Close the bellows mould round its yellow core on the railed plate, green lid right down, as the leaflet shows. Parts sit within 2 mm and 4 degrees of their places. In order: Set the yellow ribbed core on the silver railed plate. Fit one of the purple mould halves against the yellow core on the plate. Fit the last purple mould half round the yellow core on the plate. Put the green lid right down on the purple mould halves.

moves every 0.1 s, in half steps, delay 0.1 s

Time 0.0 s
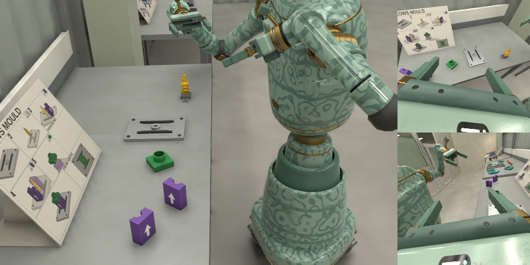C531 R488632638529508405404503471110e515679716 L517618541418549529543520588110e607636491

hold
R501500498
R504500495504498501500
R507502485511496506500e484478511
R509504478518496508500e474462521 L502498501
R511510472526496511500e468448527
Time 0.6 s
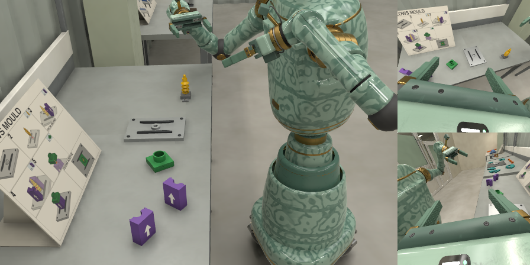C531 R489632636531513406405502469110e512675718 L517618541418549529543520588110e607636491

R511518472531496514500e464436532
R509528478537498514500e467422537
R502536488541502516500e473412544
R495544503544506514500e482406549
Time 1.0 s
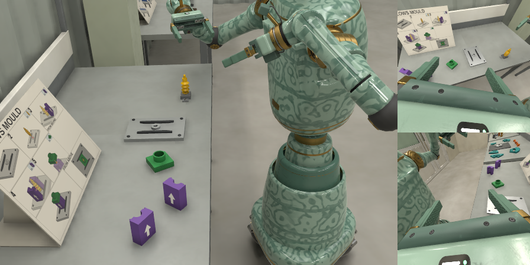C531 R490637631530538413405501467110e505660725 L517618541418549529543520588110e607635491

R486552518542512514500e495404555
R475554536541518511500e507406555
R469552551539522509500e518412554
R467548563535524507500e529422552
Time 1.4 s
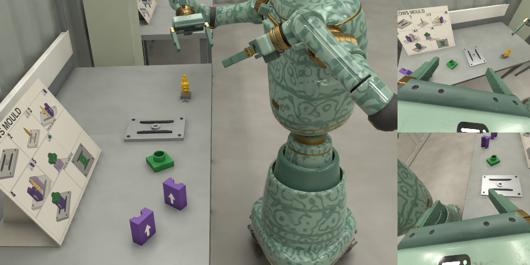C531 R487646634520562424403501475110e505646734 L517618541418549529543520588110e607636491

R467542567530526506500e538434550
R471536568524524504500e539446542
R477528564518522502500e540460538
R482522555512520502500e534472526
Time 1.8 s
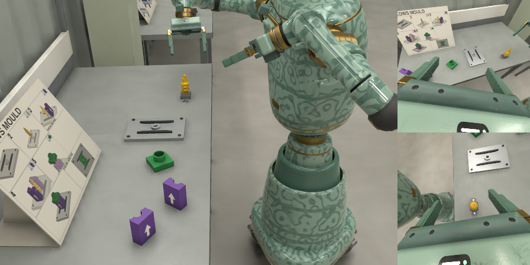C531 R480656650504579438400500494110e514630746 L517618541418549529543520588110e607636491

R489516541508516501500e527482519
R494510525506510500500e514490509
R498504512
hold
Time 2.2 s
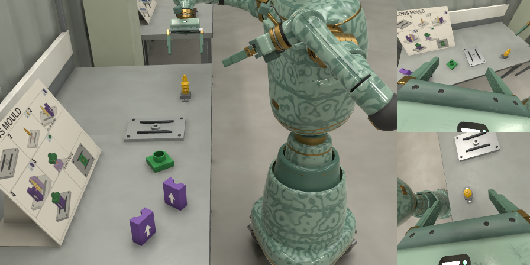C531 R478659657498582442400500504110e518627748 L517618541418549529543520588110e607635491

hold
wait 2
R499510497500500500493
R497528495500500500471
R496554492
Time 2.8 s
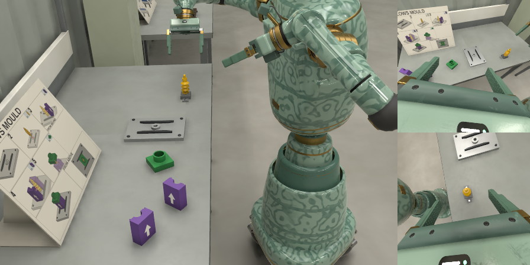C531 R478660657498582443400500504102e518627749 L517618541418549529543520588110e607635491

R496576488500500500483
R494588481
R494586475
R495576469
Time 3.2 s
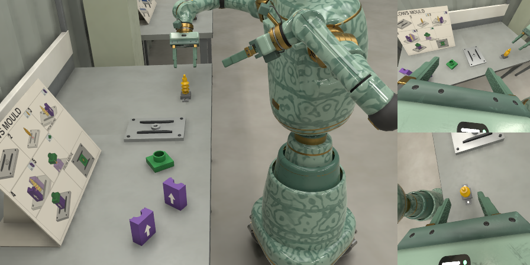C531 R476677654498582443400500504063e515633746 L517618541418549529543520588110e607635491

R497562465
R499544470
R501530479
R500518487
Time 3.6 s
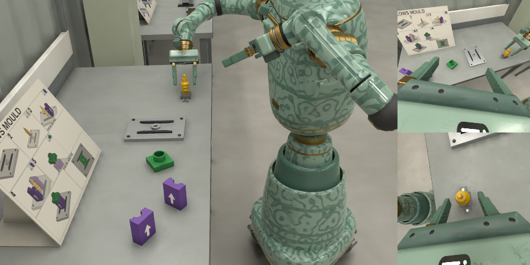C531 R476689647498582443400500504063e511638742 L517618541418549529543520588110e607635491

R501510492500500500461
R501504496
hold
hold
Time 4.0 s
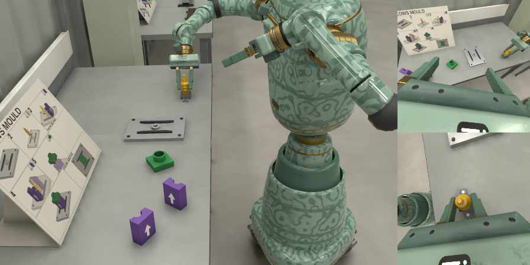C531 R476691646498582443400500504031e510639741 L517618541418549529543520588110e607635491

R500492500
R500482500
R500464500
R499454496e496482501
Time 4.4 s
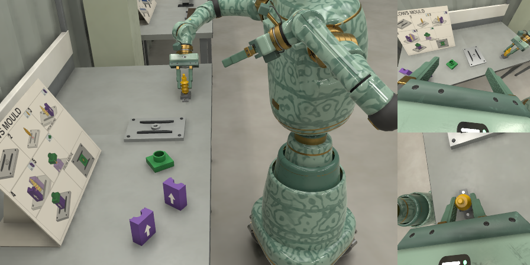C531 R476689646498582443400500504031e510639741 L517618541418549529543520588110e607635491

R491458470e475484481
R478470440e450496452
R465484413
R460496398499500502500
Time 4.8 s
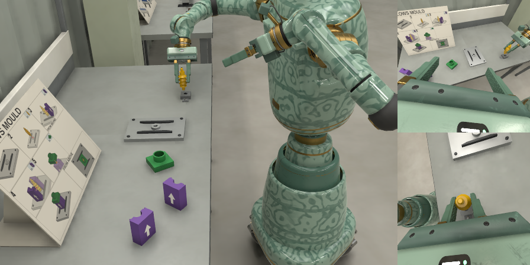C531 R473681640498582443400500504031e505636737 L517618541418549529543520588110e607635491

R459500394
R457500393497502503500
R458500391
R457502393
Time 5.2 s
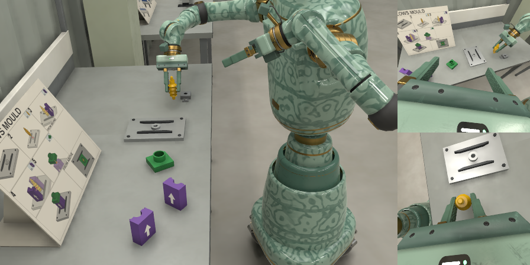C531 R464681615497582443400500504031e490639712 L517618541418549529543520588110e607635491

R457500393
R457502393499500504500
R460504403
R468506418499502504500
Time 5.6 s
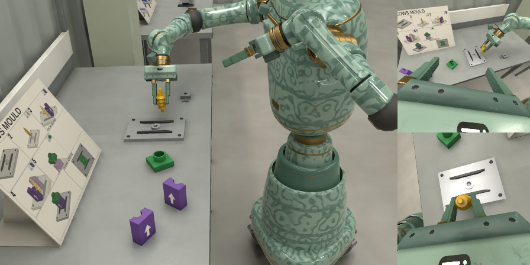C531 R455682593497582442400499503031e485639689 L517618541418549529543520588110e607635491

R480514451
R492522480
R496518499
hold
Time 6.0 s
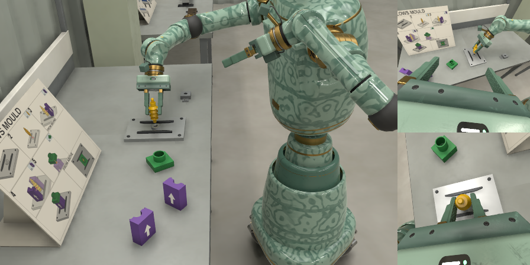C531 R452685584496581442400498504031e485641682 L517618541418549529543520588110e607635491

hold
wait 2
R502500501
R503502499
R505504497501500498500
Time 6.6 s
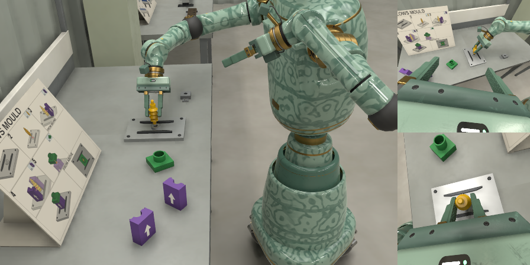C531 R452685584495581442400497504031e485641682 L517618541418549529543520588110e607635491

R504506499
R502508501
R500510500
R500510500
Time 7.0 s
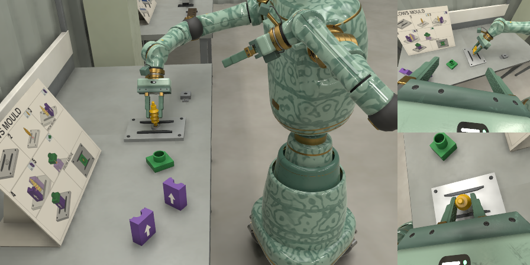C531 R452687584496582442400498504031e485642681 L517618541418549529543520588110e607635491

R500510500
R501510503
R502510501
R500508500
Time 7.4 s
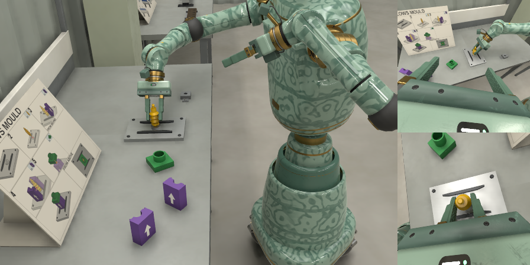C531 R452689584496582442400498504031e485644681 L517618541418549529543520588110e607635491

R500508500
R501508503
R501506503
hold
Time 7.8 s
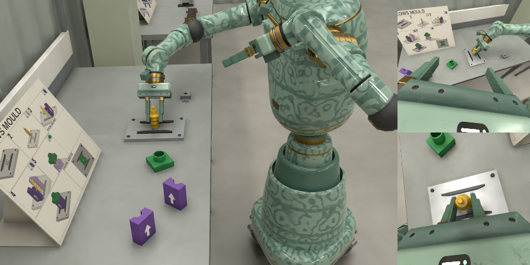C531 R452691584496581442400498504031e485644681 L517618541418549529543520588110e607635491

hold
R500500500500500500500
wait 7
R500498500500500500523
hold
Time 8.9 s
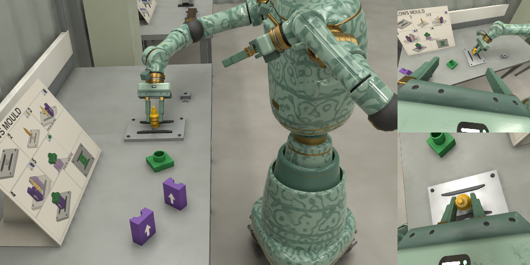C531 R452691584496581442400498504031e485644681 L517618541418549529543520588110e607635491

hold
R502500501
R501498503
R503490511
R503480524502502501503
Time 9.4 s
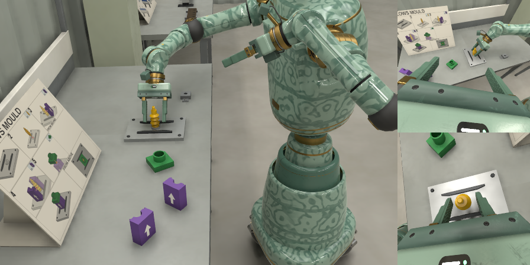C531 R452691584496581442400498504054e485644681 L517618541418549529543520588110e607635491

R502470551503510499500
R500462578505516497505
R499458599506522496500
R500458609508526494505
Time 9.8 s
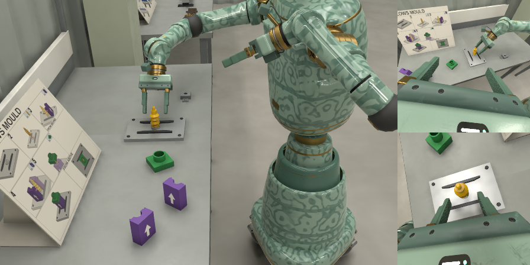C531 R452685593493582444401498511062e485641691 L517618541418549529543520588110e607636491

R500458614508530496500
R499458611506530496505
R499456613506530496500
R499456613505528497505
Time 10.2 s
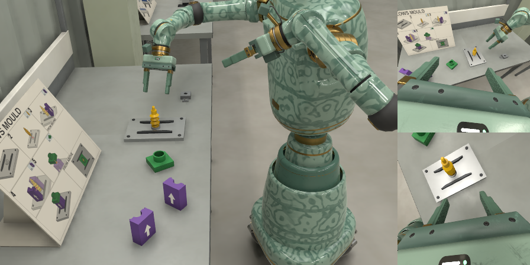C531 R451675619483585450406500533072e490633715 L517618541418549529543520588110e607636491

R498456615505528497500
R499460611503528497504
R499462601503528499500
R499466586503524499500
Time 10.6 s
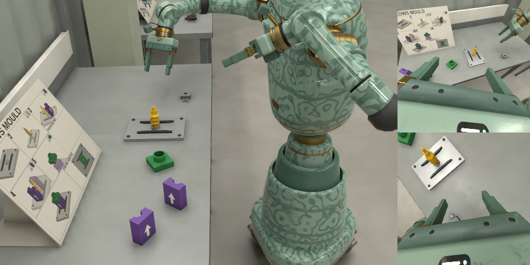C531 R451668640475586456413500550081e497629728 L517618541418549529543520588110e607636491

R500474563502516501500
R501484542500510500500
R499494521500506500500
hold
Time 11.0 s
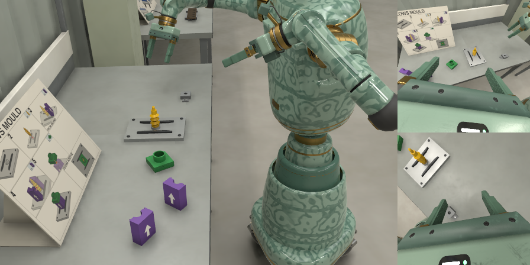C531 R451662654469586460421500561081e505627738 L517618541418549529543520588110e607636491

hold
hold
B500502500
B501506500
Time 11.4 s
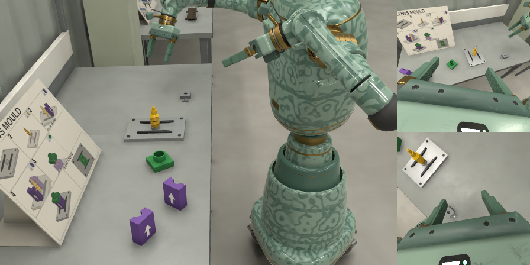C531 R451662654469586460421500561081e505627738 L517618541418549529543520588110e607635491

B501511500
B502517500
B503524500
B504530500
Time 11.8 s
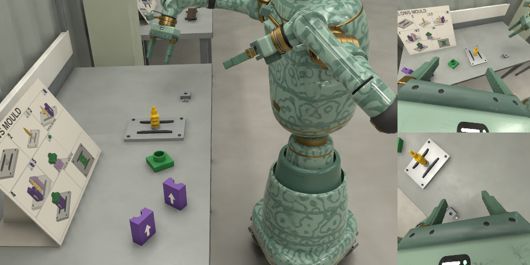C531 R451662650469586460421500561081e505627733 L517618537418549529543520588110e608635486

B504535500
B505540500
B506545500
B506549500
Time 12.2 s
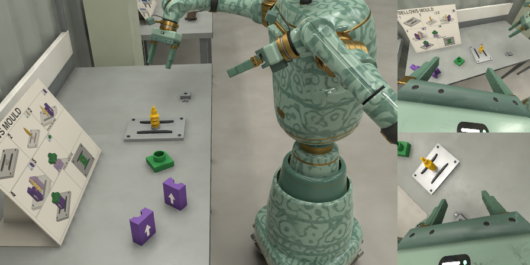C531 R454662634469586460421500561081e508627714 L520618521418549529543520588110e611635467

R501498498 B506552500
B507557500
B508560500
B508562500
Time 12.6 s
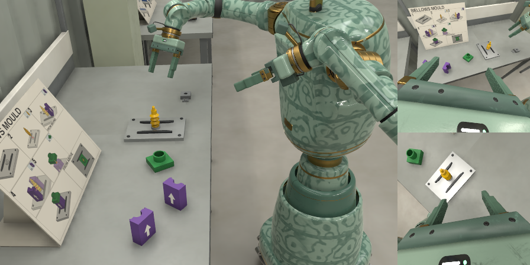C531 R457662615469586460421500561081e511627698 L523618501418549529543520588110e614635451

B508565500
B508568500
B508568500
B508569500
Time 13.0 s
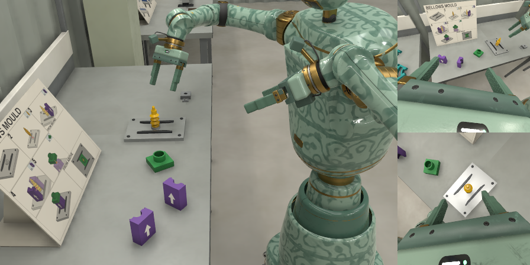C531 R461662588469586460421500561081e515627671 L527618474418549529543520588110e618635424

B509569500
B509568500
B508567500
B508566500
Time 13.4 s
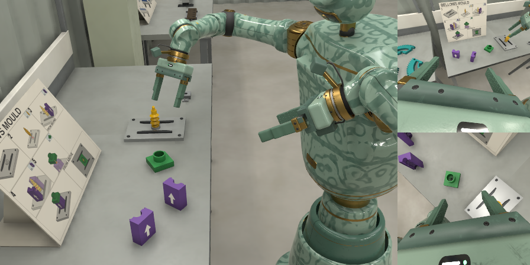C531 R465662559469586460421500561081e519627642 L531618446418549529543520588110e622635395

B508564500
B508562499
B507558499
B507555500
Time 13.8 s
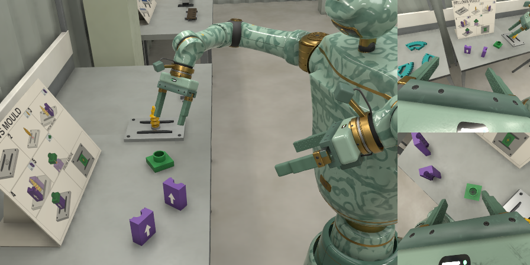C531 R469662532469587461421500561081e523627616 L535618419418549529543520588110e626635369

B506550501
B506547500
B505542500
B504537500
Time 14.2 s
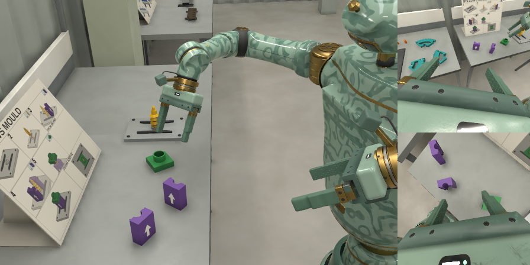C531 R473662509469587461421500561081e527627590 L539618395418549529543520588110e630635343

B504531500
B503526500
B502520500
B502514500
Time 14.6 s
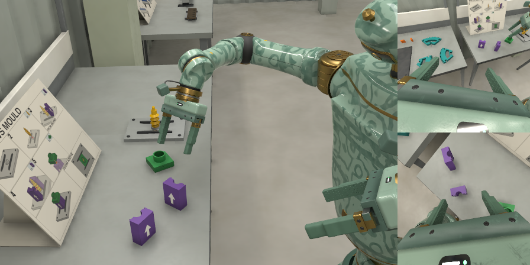C531 R475662497469587461421500561081e529627581 L541618384418549529543520588110e631635334

B501508500
hold
hold
hold
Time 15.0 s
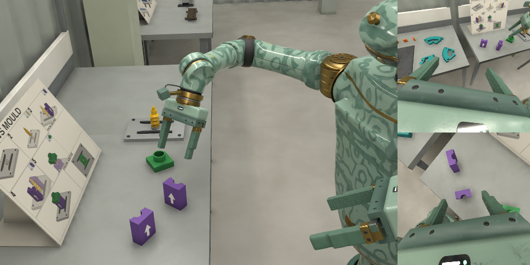C531 R475662493469587461421500561081e530627577 L541618380418549529543520588110e632636330

hold
hold
R503514499
R505536497
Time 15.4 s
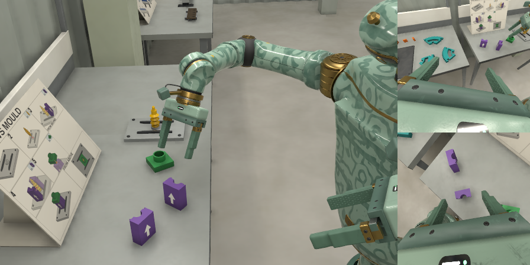C531 R475662493469586460421500561081e530627577 L541618380418549529543520588110e632635330

R508566494
R506586489500498500500
R495590482
R485582474
